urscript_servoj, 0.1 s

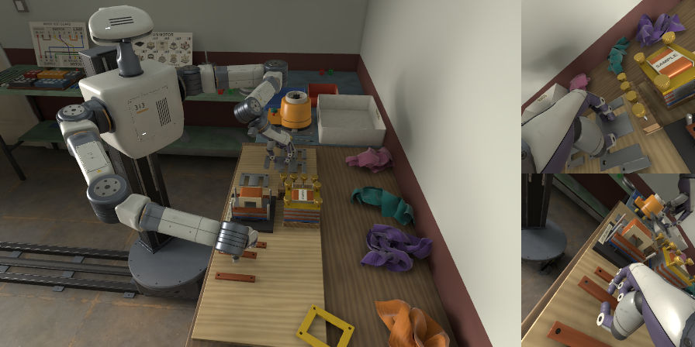R joints 79 19 -86 45 120 -87 -99, 619 -116 38, 0 0 -100, -52 86 0, 7, tips 19 31 107, 19 61 108, 7 45 63, -10 42 56, -22 42 51. L joints 90 52 -92 125 53 -102 108, 505 237 139, 3 2 -100, -78 -62 -3, 22, tips 14 -30 123, 24 -65 124, 7 -70 125, -10 -42 56, -22 -42 51. Torso joints 618. Base. Camera 1062 -536 807, -51 61 -61, 77 63 -2
servoj([1.3769, 0.3374, -1.5045, 0.7850, 2.0882, -1.5229, -1.7226]) # right
rq_move(238) # right
set_thumb([0.019, 0.031, 0.107]) # right
set_index([0.019, 0.061, 0.108]) # right
set_middle([0.007, 0.045, 0.063]) # right
set_ring([-0.010, 0.042, 0.056]) # right
set_little([-0.022, 0.042, 0.051]) # right
servoj([1.5766, 0.9042, -1.6050, 2.1795, 0.9167, -1.7829, 1.8872]) # left
rq_move(197) # left
set_thumb([0.014, -0.030, 0.123]) # left
set_index([0.024, -0.065, 0.124]) # left
set_middle([0.007, -0.070, 0.125]) # left
set_ring([-0.010, -0.042, 0.056]) # left
set_little([-0.022, -0.042, 0.051]) # left
set_torso([0.618])
set_base([0.000, 0.000, 0.0000])

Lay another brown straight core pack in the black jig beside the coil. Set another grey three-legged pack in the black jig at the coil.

servoj([1.3792, 0.3409, -1.5041, 0.7923, 2.0885, -1.5228, -1.7185]) # right
rq_move(255) # right
set_thumb([0.020, 0.049, 0.096]) # right
set_index([0.022, 0.042, 0.096]) # right
set_middle([0.007, 0.044, 0.063]) # right
set_ring([-0.011, 0.042, 0.057]) # right
set_little([-0.021, 0.041, 0.051]) # right
servoj([1.6381, 0.7901, -1.6392, 2.2259, 1.0023, -1.8693, 2.0471]) # left
rq_move(236) # left
set_thumb([0.019, -0.059, 0.111]) # left
set_index([0.022, -0.053, 0.120]) # left
set_middle([0.006, -0.054, 0.119]) # left
set_ring([-0.010, -0.042, 0.057]) # left
set_little([-0.021, -0.041, 0.051]) # left
set_torso([0.616])
set_base([0.000, 0.000, -0.0003])
